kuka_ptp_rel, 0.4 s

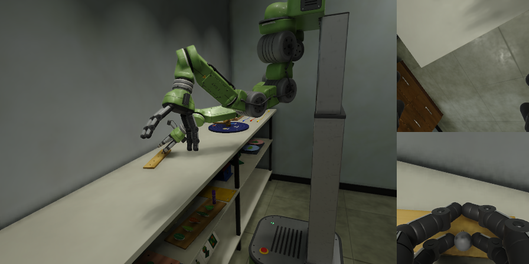R joints -42 31 12 43 140 46 -66, 660 227 44, 74 27 -61, 34 -94 0, 0, tips 19 -7 147, 18 6 147, -18 16 147, -18 -16 147. L joints 60 -7 74 63 122 128 125, 293 675 246, 4 49 -87, -54 -72 -43, 126, tips 18 74 147, 18 -74 147, -18 -74 147, -18 74 147. Torso joints 693. Base. Camera -82 1216 437, 45 -86 -25, -89 -45 -7

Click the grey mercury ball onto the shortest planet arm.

R: PTP_REL {A1 0.20, A2 0.14, A3 -0.08, A4 -0.17, A5 0.21, A6 -0.22, A7 -0.15}
R: SET_thumb({thumb_x 0.0, thumb_y 0.0, thumb_z 0.1})
R: SET_index({index_x 0.0, index_y 0.5, index_z 0.1})
R: SET_middle({middle_x 0.0, middle_y 0.0, middle_z -0.1})
R: SET_ring({ring_x 0.0, ring_y 0.4, ring_z -0.1})
